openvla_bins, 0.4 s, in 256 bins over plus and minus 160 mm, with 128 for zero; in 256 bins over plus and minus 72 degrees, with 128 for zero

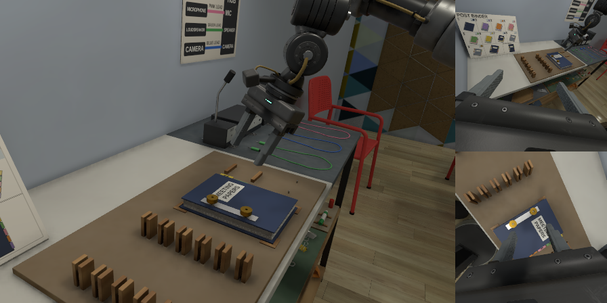R 41 -4 668, -46 82 34, -63 -57 52, 60. L 90 95 83, -51 -1 86, 86 -5 50, 110. Base. Camera 419, 9 -92 -38

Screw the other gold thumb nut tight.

done
